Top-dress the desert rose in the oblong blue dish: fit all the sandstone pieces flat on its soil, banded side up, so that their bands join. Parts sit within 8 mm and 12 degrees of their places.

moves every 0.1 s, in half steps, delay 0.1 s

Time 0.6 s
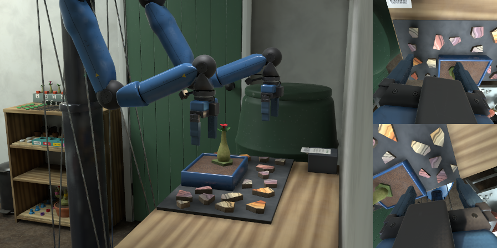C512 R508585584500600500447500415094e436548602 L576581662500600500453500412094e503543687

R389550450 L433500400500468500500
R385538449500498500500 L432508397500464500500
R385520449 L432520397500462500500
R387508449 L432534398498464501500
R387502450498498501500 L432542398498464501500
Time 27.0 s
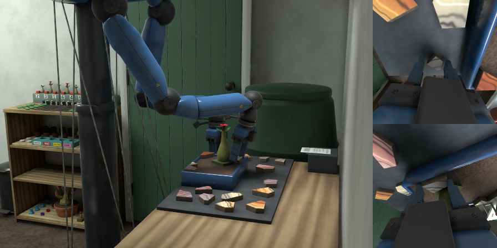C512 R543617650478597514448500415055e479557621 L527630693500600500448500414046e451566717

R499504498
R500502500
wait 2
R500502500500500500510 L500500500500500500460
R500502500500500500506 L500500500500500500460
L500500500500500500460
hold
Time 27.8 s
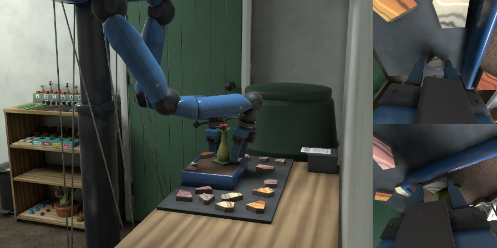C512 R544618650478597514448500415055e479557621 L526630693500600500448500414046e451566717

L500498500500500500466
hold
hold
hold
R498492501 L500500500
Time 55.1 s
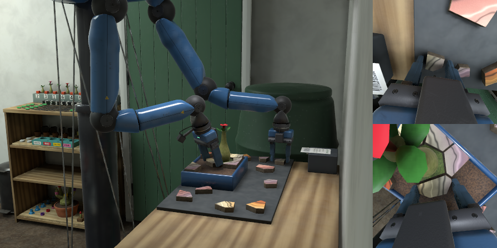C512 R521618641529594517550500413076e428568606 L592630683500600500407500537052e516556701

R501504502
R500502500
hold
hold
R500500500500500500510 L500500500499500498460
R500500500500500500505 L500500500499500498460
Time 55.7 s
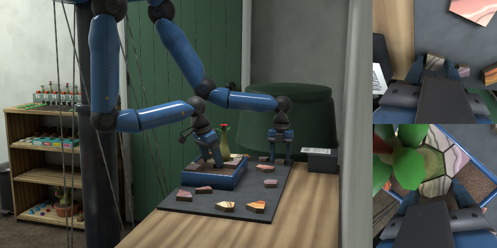C512 R521619641529594517550500413076e429568606 L592630683500600500407500537052e516556701

L500500500500500500460
L500500500500500500460
L500500500500500500490
L500500500500500500490
R500498500 L500500500500500500490
R500488500
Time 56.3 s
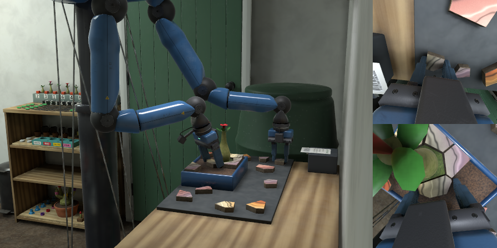C512 R521619641529594517550500413081e429568606 L592630683500600500407500537038e515556701

R500478500
R500472496500504500500
R501470487498510501500 L499498498
R505482465497526503500 L498494494500498500500
R510494443499544507488 L498486486500490500500
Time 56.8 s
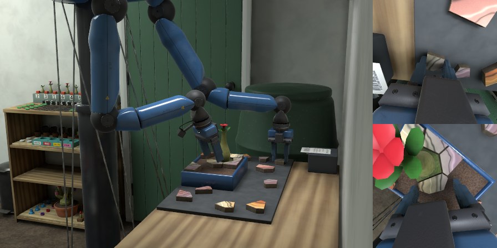C512 R522613639529595514545500411081e429568606 L592630683500600500407501536038e515556701

R514500422499562509500 L495470463501474502500
R519500407498576510500 L490452437500458500500
R525500402498582512500 L479444411500438500500
R530500402501582513500 L466444395500424500500
R533500405503582512500 L453448392500418500500
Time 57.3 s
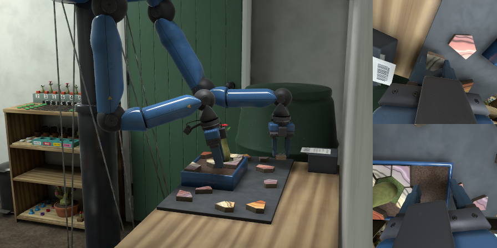C512 R527613616523597496480501402069e434568608 L588619667501600500400501497038e514556696

R535500409503582512500 L441456393499416503500
R536500411504582509500 L429474400499414503500
R536500413508582508500 L419490407498414501500
R539502414509582507500 L408498418498414501500
R540508415509582505500 L399498428498414501500
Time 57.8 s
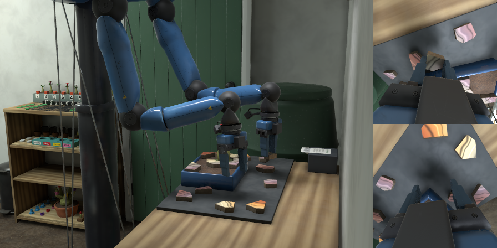C512 R537613591507599490416500445069e452567607 L570611639501600500433501426038e506558687

R540522415511582504500 L393500439498414501500
R539534418512578502500 L387500450498414501500
R533540429508568499500 L381500466499414503500
R524538444506556498500 L377500483501414502500
R515526465504534498500 L381500506501414502500
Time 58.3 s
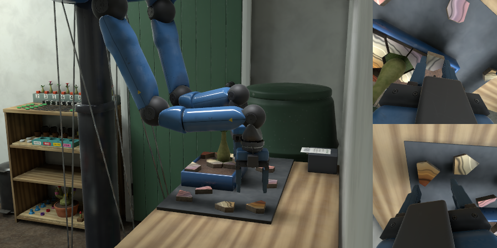C512 R547622569499600498401500514069e471561597 L539611625500600500508500400038e491563687

R508512483502516499500 L388500524498418501500
R503504497 L412502538498432501500
R501500502 L438502544501448502500
R501500502499500498500 L466506532501466502500
L486512517500484500500
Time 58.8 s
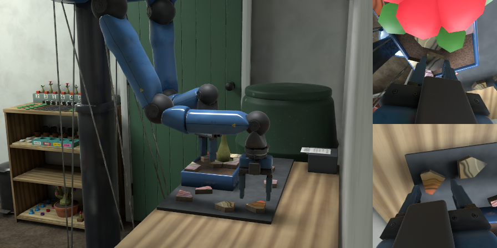C512 R548624566500600500403500526069e475558594 L515611633500600500565500424038e477567700

L496508506500494500500
hold
hold
hold
hold
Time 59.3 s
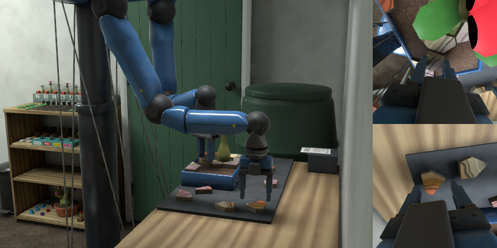C512 R549624565500600500403500526069e474559594 L514613634500600500569500428038e476568703

hold
R500506500 L502504499
R500516500 L502510499
R501522502500502500500 L500514500
R501522502 L501518502
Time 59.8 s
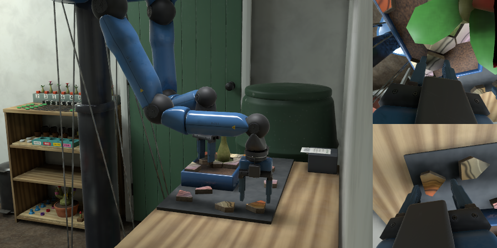C512 R549627565500600500404500526069e474559594 L514614634500600500569500428038e476568703

R500516500 L501518502
R500510500 L500514500
R500504500 L498510501
L498508501
L499506498
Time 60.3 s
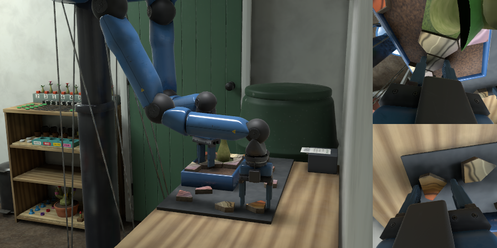C512 R549630566500600500404500527069e475558594 L514619634500600500569500428038e475568704

hold
hold
R500500500500500500460 L500502500500500500510
R500500500500500500460 L500502500500500500507
R500500500500500500460
R500500500500500500460
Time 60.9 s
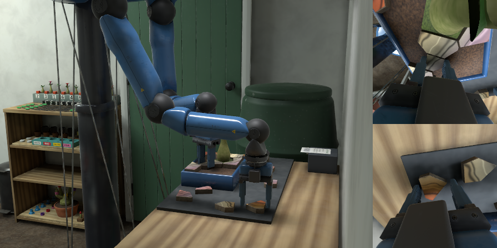C512 R549630566500600500404500527061e475558594 L514619634500600500569500427038e475568703

R500500500500500500490
R500500500500500500490
R500498500500500500490 L500498500
R500492500 L500488500
R500478500 L498476501
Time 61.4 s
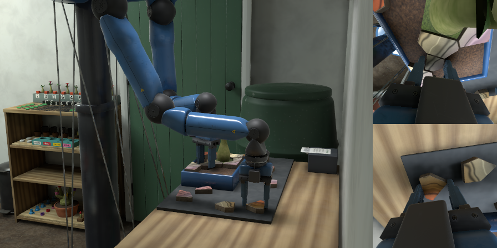C512 R549630566500600500404500527056e475558594 L514618634500600500569500427045e475568704

R498452505500498500500 L495476504
R493430514500496500500 L488482514500504500500
R483426536500492500500 L475490537500510500500
R470434561501488502500 L462496564500516500500
R456458584501482502500 L467500595500522500500
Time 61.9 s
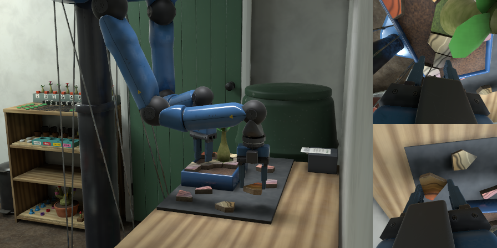C512 R546615571501600500403501522056e471560596 L510614640500600500565500424045e473568707

R446482602500478500500 L485500617500526500500
R440494609500476500500 L519500620500526500500
R437498607501476502500 L553500612500528500500
R437502606501476502500 L581500598502528499500
R438504605503476501500 L598500582502528499500
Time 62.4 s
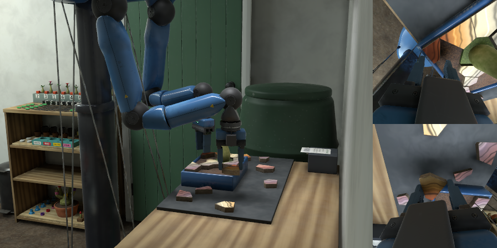C512 R531610599500600499400500501056e454566606 L514614670500600499544499410045e458566725

R439504607503476501500 L612500569502528499500
R440502609501476502500 L620502562502528499500
R443502610501476502500 L624502551502528499500
R446502612502476499500 L629502542501528497500
R450500613502476499500 L632512533501528497500
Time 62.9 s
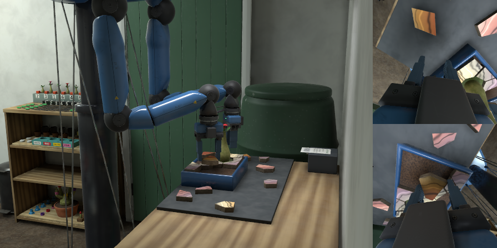C512 R514611628500600499402500478056e439568609 L545615687499600499518499402045e467568712

R460500611501476502500 L629524523502526499500
R482502599501480502500 L615536514502522499500
R504502581503484501500 L593540508501518497500
R513506551503490501500 L562530502501512497500
R514510522 L532516499501506497500
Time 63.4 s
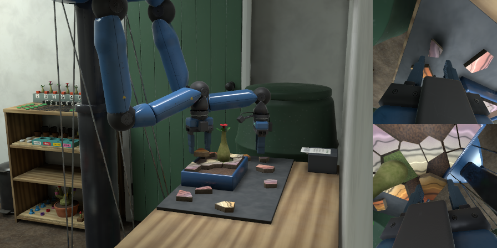C512 R509612655500600500408499460056e443568613 L575624692499600500497500400045e497565706

R507508506500498500500
L502500499
hold
hold
hold
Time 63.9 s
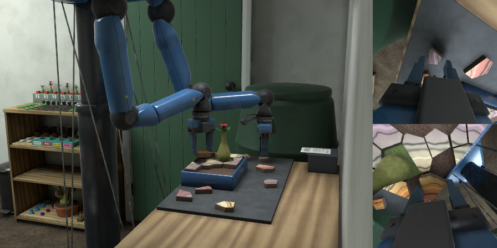C512 R510613656500600500409500459056e444568614 L576624692500600500496500400045e498564706

hold
L502500499
hold
hold
hold
R500502500 L500506500
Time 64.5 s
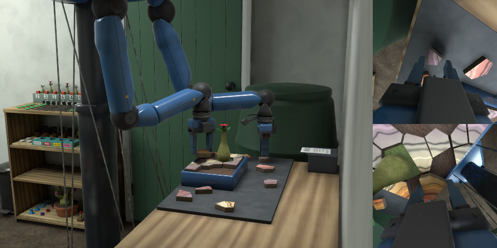C512 R510613656500600500409499459056e444568614 L577625692500600500496500400045e498564706

R501506502 L501514502
R501510502 L501518502
R500510500 L500520500
R500510500 L500516500
R498512501 L500508500
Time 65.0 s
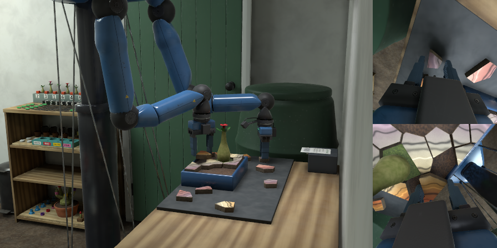C512 R510615656500600500409499459056e444568614 L577629692500600500496500400045e498564706

R498512501
R500510500
R499506498
R497504499
R497504499 L499500498
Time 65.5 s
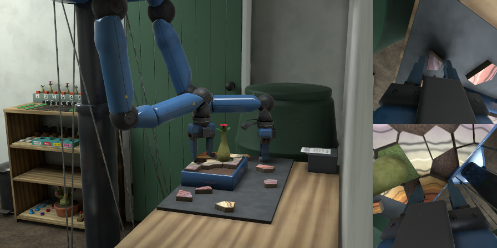C512 R510618656499600500409499459056e443568613 L577630692500600500496500400045e498564706

R499504498
R500502500 L500500500
hold
hold
R500500500502500499510 L500498500500500500460
R500500500502500499507 L500498500500500500460
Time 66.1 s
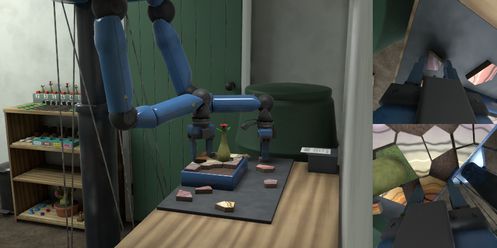C512 R510619656500600500409499459056e443568613 L577630692500600500496500400045e499564706

L500500500500500500460
hold
L500500500500500500460
hold
R500494500 L499496498500502500500
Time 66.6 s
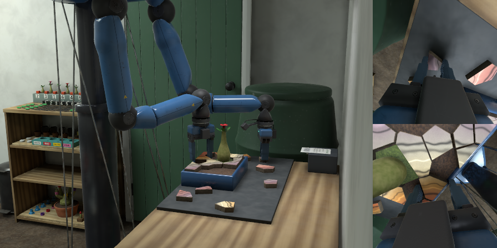C512 R510619656500600500409500459063e443568613 L577630692500600500496500400032e499564706

R500484500 L499490494500506500500
R498478496 L498478481500516500500
R496480491500502500500 L496462460500530500500
R491486469498506501500 L493448438500548500500
R486494436500512500500 L490442415500566500500
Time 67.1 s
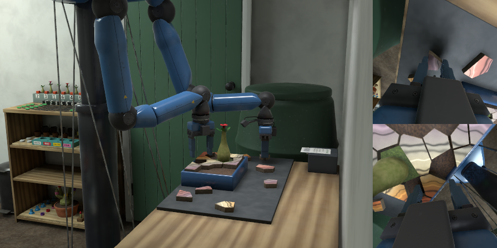C512 R509614654500600500408500460063e441568612 L577624686500600500478500402031e499564704

R485500409500518500507 L485444400501578502500
R491500388500520500500 L480452393501584502500
R501500380500522500500 L476464393498586501500
R513500379497524499500 L468482396498586501500
R522500379497524499500 L459494400500586500500
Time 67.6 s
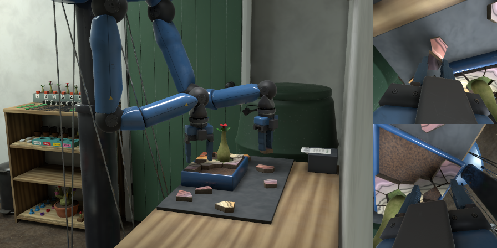C512 R507614629500600501403500476070e431568607 L572611661500600500421500439031e501562696

R531500380498524501500 L450498404500586500500
R537500379498524501500 L440500410498586501500
R540500380498522501500 L427500420498586501500
R541508382497522499500 L414500432500588500500
R541520382497524499500 L405500447500586500500
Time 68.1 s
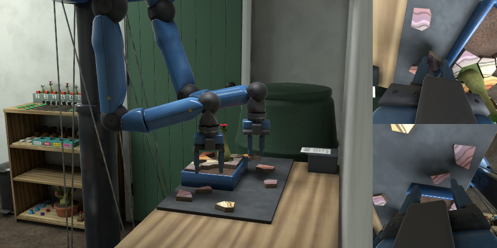C512 R516614596500600501400500498070e438568609 L557611635500600500402500518031e497561688

R537532388498522501500 L397500462498586501500
R529540400497520499500 L394498476498586501500
R520536424497514499500 L394500487500584500500
R512522456497508499500 L396500497501582502500
R507510480 L410500504501572502500
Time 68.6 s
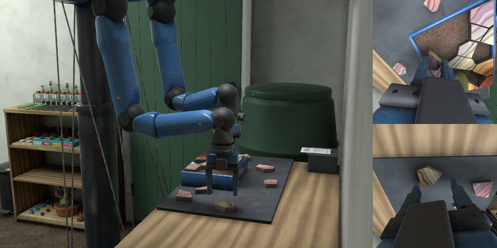C512 R524623567500600501402500518070e452566601 L526611625501600500454500589031e482566692

R502504495 L431500506500556500500
L452502505500538500500
L476508504501520502500
L492510501499508503500
hold
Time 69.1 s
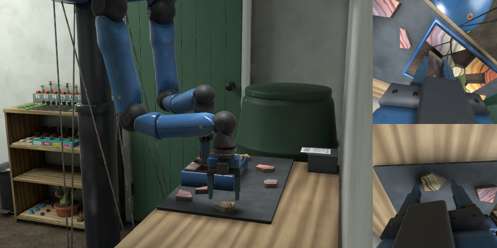C512 R525624566500600500402500518070e453566601 L512612626500600500491500600031e478567697

hold
hold
L498498501
R500502500 L498500501500500504500
R500510500500502500500 L499502498500500515500
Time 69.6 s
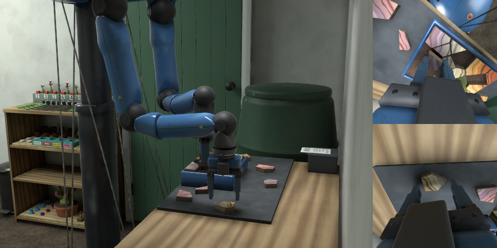C512 R525624566500600500402500518070e453566601 L512612626500600500492500600031e478567697

R502518499 L499502498499500518500
R502522499 L500504500
R500518500 L500510500
R498512501 L498516501
L498516501
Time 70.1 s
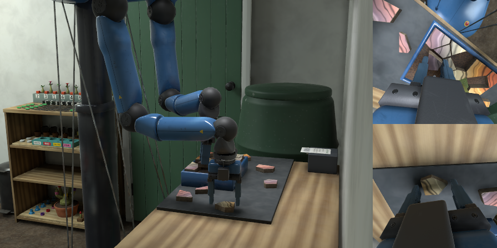C512 R525629566500600500402500519070e453566601 L511614626490600499492500600031e479567696

R500502500 L500512500
L501508502
hold
L501500502
L499498503
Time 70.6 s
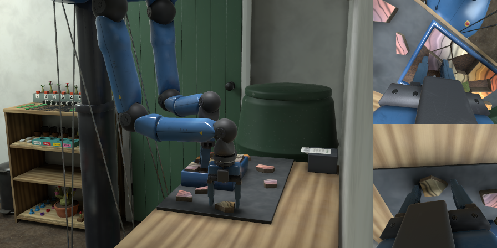C512 R525630566500600500402500519070e453566601 L511617626490600499492500600031e479567696

hold
L500498500501500502500
L500500500
hold
R500498500500500500460 L500500500500500500510
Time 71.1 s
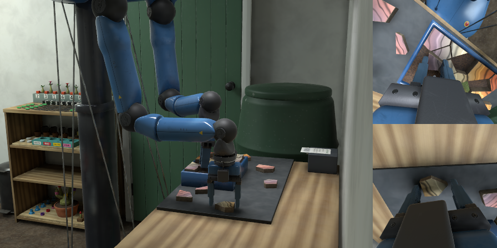C512 R525630566500600500402500519070e453566601 L511617626490599499492500600031e479567696

R500498500500500500460 L500498500500500500507
R498500501500500500460
hold
R500500500500500500460
R500500500500500500490
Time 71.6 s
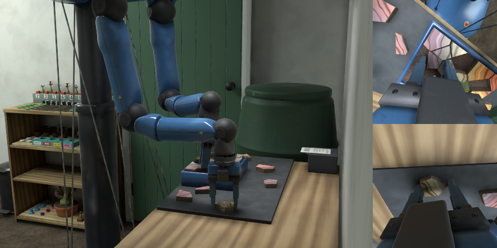C512 R525630566500600500402500519058e453566601 L511617626490599499492500600038e479567696

R500494500500500500490 L502496499500498500500
R500486500500500500490 L506490498499492498500
R500466504500498500500 L521486493499480498500
R498438512500494500500 L540486487500460500500
R492426532500482500500 L561490485501440497522
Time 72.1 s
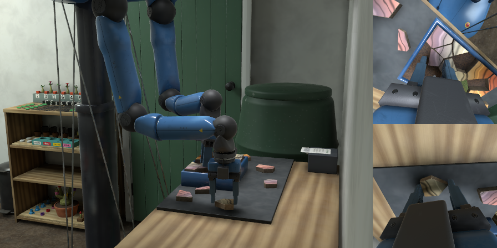C512 R525626566500600500402500519058e453566601 L514615625491600498484500599038e480567695

R486430563501464502500 L578496488501426497500
R480448591501448502500 L588498497501416497500
R476474611501436502500 L592498511503414497500
R474492618500430500500 L587498526503414497500
R473498620502430499500 L582500539503412497500
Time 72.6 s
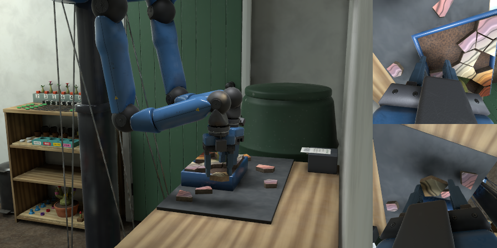C512 R521611585500600499402500481058e445568606 L535614624495600495424500565048e488564689

R471500621503430501500 L574500551504412498500
R471502621501428502500 L567500560504414498500
R473502620502428499500 L563500566504414498500
R473500620503430501500 L560500570504412500500
R475500613501434502500 L557508571504414500500
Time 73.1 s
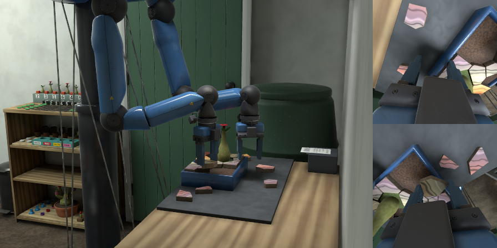C512 R513611618500600499435500424058e436568609 L555614639500600496401500486060e494563692

R476500602502440499500 L554522570503414501500
R481504578503454501500 L549534564503420501500
R489510546503472501500 L543542554503434501500
R496510521502488499500 L532538539503452501500
R499506507500496500500 L518524521501474502500
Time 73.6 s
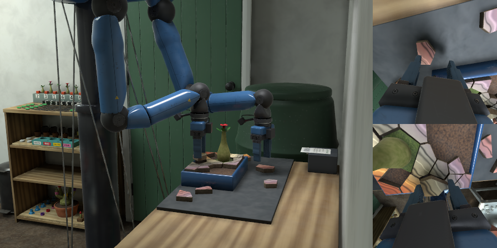C512 R508611641500600500478500403058e437568609 L570621657500600499438500421060e499562695

L508510508500490500500
hold
hold
hold
hold
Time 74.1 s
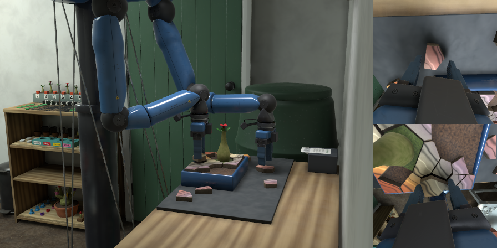C512 R508612642500600500479500402058e437568609 L572624660500600500449500414060e501562696

hold
hold
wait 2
R500502500 L497508499
R500506500 L498516501
R500508500 L498522501
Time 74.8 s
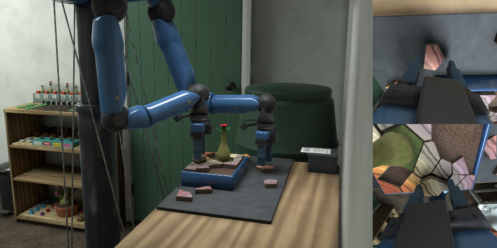C512 R508613642500600500479500402058e437568609 L572626659500600500448500414060e501562696

R500510500 L500522500
R500512500 L500518500
R500512500 L500510500
R500510500
R500508500
